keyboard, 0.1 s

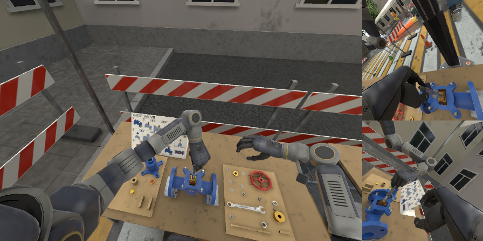R 270 517 320, -39 89 24, -75 -46 47, 40, tips 15 19 125, 21 74 126, 4 75 125, -12 75 122, -27 77 109. L 65 605 307, 0 100 0, -34 0 94, 5, tips 15 -32 124, 17 -58 125, 7 -45 63, -10 -43 56, -22 -42 51. Base. Camera 1641, 0 70 71, 100 0 0

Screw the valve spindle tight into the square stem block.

R> x1 L> x5 index 0 0 1
